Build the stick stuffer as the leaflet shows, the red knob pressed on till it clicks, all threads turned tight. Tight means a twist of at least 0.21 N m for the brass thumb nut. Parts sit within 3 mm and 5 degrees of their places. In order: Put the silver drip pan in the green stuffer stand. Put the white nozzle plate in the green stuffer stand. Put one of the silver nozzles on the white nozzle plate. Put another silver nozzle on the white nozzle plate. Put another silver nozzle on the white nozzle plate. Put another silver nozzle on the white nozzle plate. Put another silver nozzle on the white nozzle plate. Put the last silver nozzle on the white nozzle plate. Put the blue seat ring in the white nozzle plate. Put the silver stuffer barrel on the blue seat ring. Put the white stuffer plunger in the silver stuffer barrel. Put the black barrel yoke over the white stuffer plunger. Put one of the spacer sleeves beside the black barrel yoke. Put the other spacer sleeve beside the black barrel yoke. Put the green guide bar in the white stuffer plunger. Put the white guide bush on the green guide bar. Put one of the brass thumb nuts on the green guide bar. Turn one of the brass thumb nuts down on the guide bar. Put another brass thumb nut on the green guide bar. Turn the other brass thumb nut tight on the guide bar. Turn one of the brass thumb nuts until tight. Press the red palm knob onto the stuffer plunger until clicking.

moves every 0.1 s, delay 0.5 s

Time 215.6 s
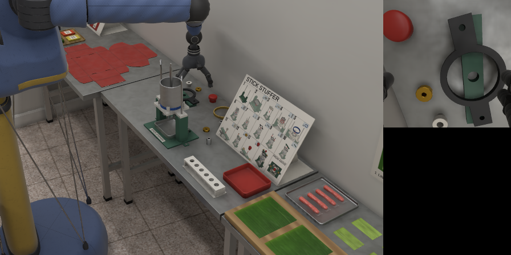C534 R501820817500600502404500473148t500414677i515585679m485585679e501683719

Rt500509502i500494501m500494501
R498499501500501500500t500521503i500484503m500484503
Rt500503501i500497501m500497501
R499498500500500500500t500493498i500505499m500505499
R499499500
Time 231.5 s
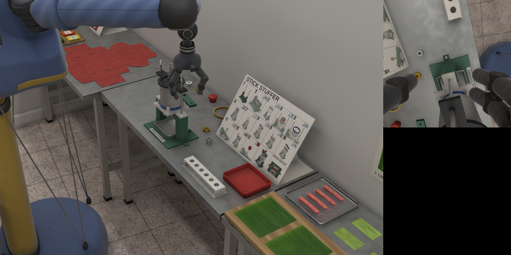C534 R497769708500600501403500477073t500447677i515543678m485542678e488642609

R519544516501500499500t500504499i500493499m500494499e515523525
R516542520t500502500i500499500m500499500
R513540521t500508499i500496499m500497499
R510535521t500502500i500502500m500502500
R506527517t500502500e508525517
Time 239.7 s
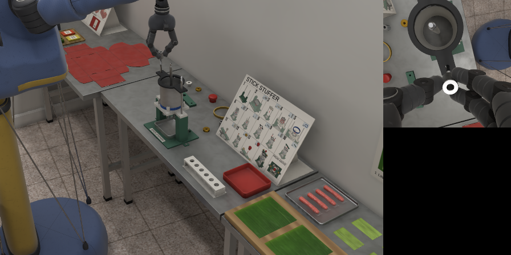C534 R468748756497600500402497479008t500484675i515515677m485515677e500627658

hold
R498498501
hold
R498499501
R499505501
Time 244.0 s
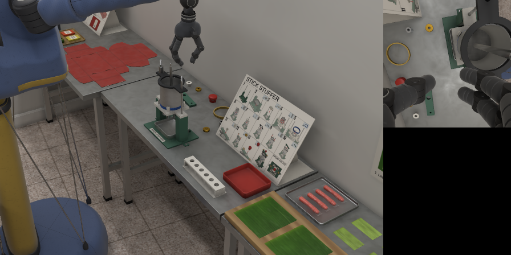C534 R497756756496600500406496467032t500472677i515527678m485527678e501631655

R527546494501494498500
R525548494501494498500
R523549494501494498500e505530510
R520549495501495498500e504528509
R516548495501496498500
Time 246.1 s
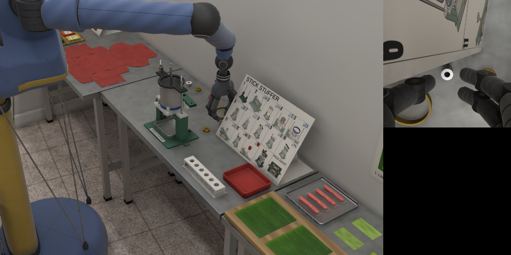C534 R534819749500600502417501445033t500472677i515527678m485527678e507672661

R499500500
hold
hold
Rt500505500i500495500m500495500
hold
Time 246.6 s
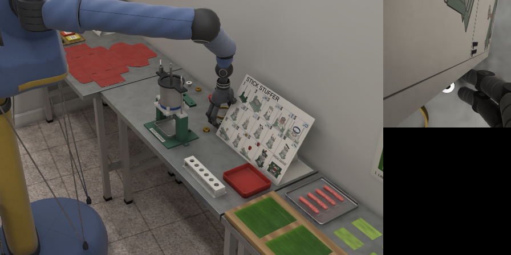C534 R534828749499600501417500445033t500472677i515527678m485527678e507678664

Rt500505500i500495500m500495500
Rt500505500i500495500m500495500
Rt500505500i500495500m500495500
Rt500505500i500495500m500495500
Rt500505500i500495500m500494500
Rt500505500i500495500m500495500
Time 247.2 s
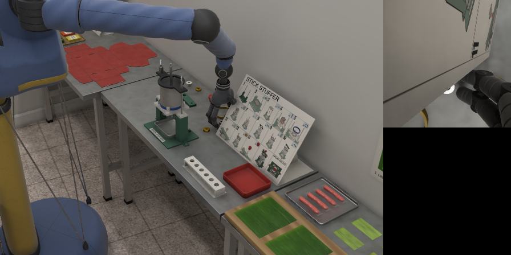C534 R534829749500600501417500445026t500475677i515524678m485524678e507678664

Rt500501500i500499500m500499500
Rt500505497i500497498m500497498
Rt500509496i500494497m500493497
Rt500512495i500491496m500491496
Rt500509497i500493498m500492497
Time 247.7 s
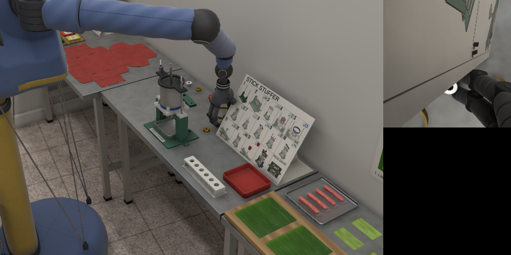C534 R534829749500600501417500445013t500482677i515518678m485517678e507678664

Rt500506498i500495499m500494498
hold
Ri500495498
hold
R499493500
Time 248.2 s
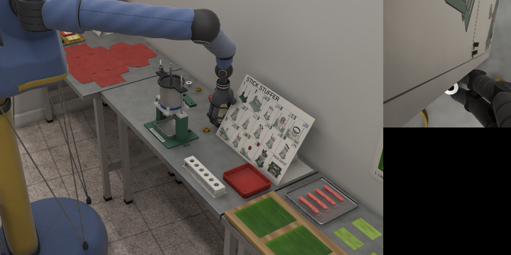C534 R534829748500600501417500445009t500484676i515516677m485516678e507678664

R499483500
R497474501
R494469503
R490463504t500507497e500480495
R487455505t500509496i500494498m500493497
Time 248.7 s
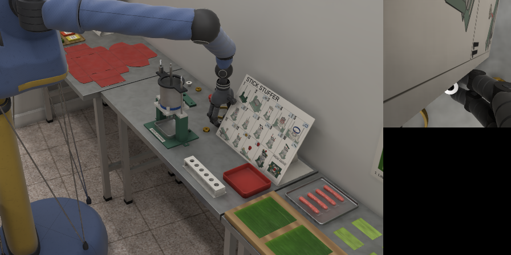C534 R534829748500600501417500445009t500484676i515515678m485516678e507678664

R485450503t500510496i500493498m500492497
R484447500i500493497m500491497e497471489
R484446496500501501500i500492497e496470487
R484446494e494470482
R483448491
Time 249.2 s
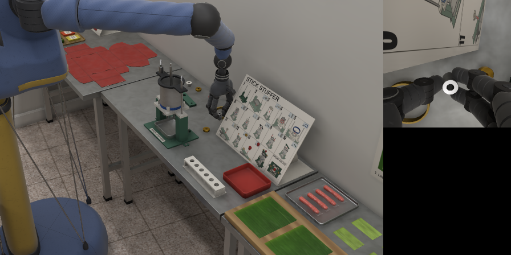C534 R532815749500600502417501445009t500484676i515515678m485515678e507670660

R482449488499501501500
R481449486
R480451483499501501500e489474475
R477453479
R474456476
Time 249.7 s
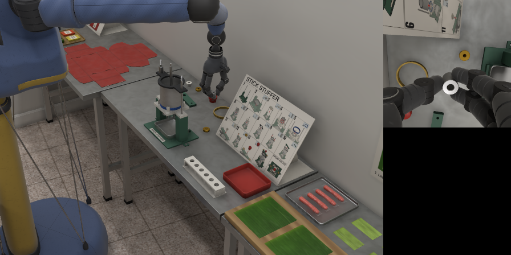C534 R524788748501600502416502445008t500484676i515515677m485515678e505653651

R471461474
R467465473
R464472472e484489468
R463480473e485493470
R467488478e487493475
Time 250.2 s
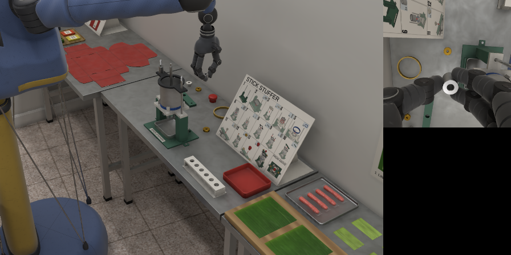C534 R514762739501600502416502446008t500484676i515515677m485515678e499639637

R476496486e490489485
R486500493e494490495
R493500498e498496497
hold
hold
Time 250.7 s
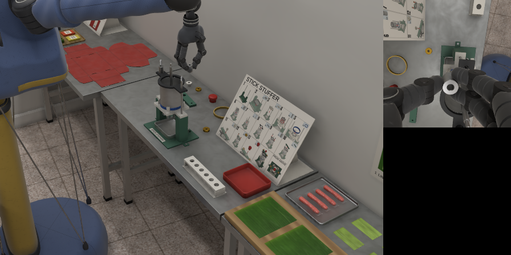C534 R497745724501600502416502446008t500484676i515515677m485515678e490632619

hold
hold
hold
R499503502499500502500
R500507503498500503500
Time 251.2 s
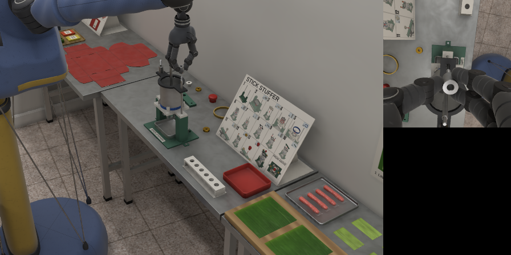C534 R491745720500600501416501446008t500484676i515515677m485515678e487628616

R500508503498500502500
R499507501499500501500
R498508500
R498510500
R498512501
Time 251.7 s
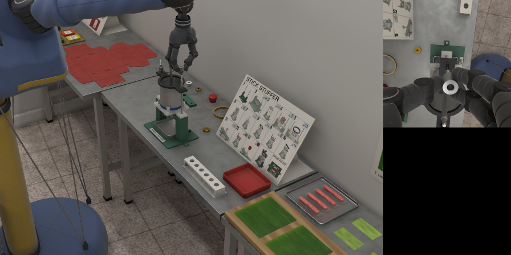C534 R491746720498600500416499446008t500484676i515515677m485515678e488628617

R499513501
R499508501
hold
R498498500
hold
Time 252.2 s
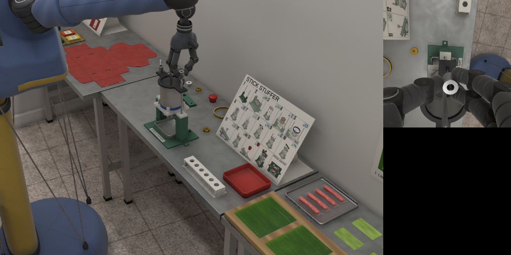C534 R491752720496600499416496446008t500484676i515515677m485515678e490631620

R499499500
R499505501e500501499
R499511501500500501500
R498514501
R498514500
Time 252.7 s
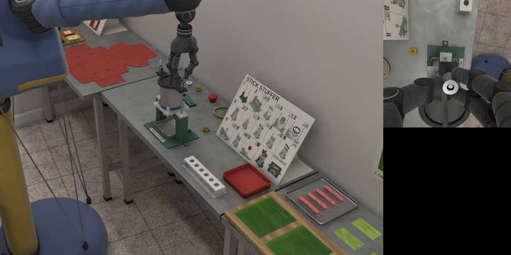C534 R491755720496600499416496446008t500484676i515515677m485515678e491633620

R498511500
R498506501
R498502501
hold
hold
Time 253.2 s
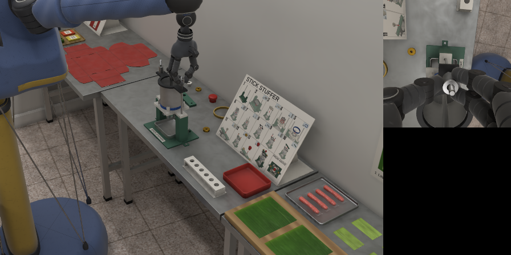C534 R491761721495600499416496446008t500484676i515515677m485515678e492635621

Rt500507497i500495498m500493497
Rt500502499i500498499m500498499
Rt500499500i500501500m500501500
Rt500498500i500502500m500502500
Rt500497500i500503500m500503500
Rt500496500i500504500m500504500
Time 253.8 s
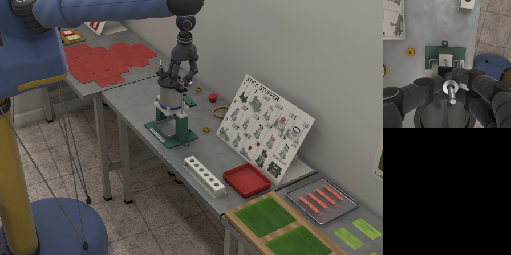C534 R491764720495600499416496446008t500484676i515515677m485515678e493637622

Rt500492500i500509500m500509500
Rt500493500i500507500
Rt500495500
Rm500502500
Rt500499500
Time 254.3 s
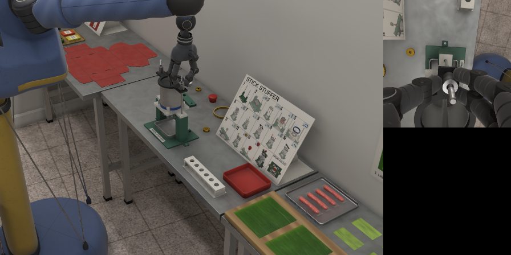C534 R491764720495600499416496446014t500481676i515518678m485518678e493637622

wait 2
R499489500t500491500i500509500m500508500
R499477501t500489500i500511500m500511500
R500467503m500509500e493483494
R502464506
R509468516
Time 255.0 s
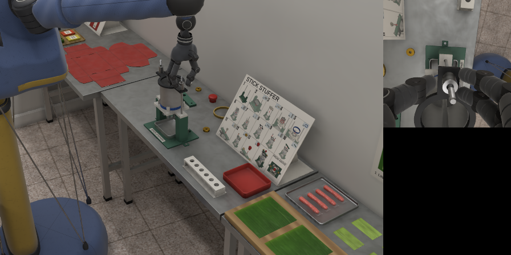C534 R491764720495600499416496446030t500473676i515526678m485526678e493637622

R516477527
R520491538
R520506544e516500544
R516518546e517506547
R510524544500501499500e516511545
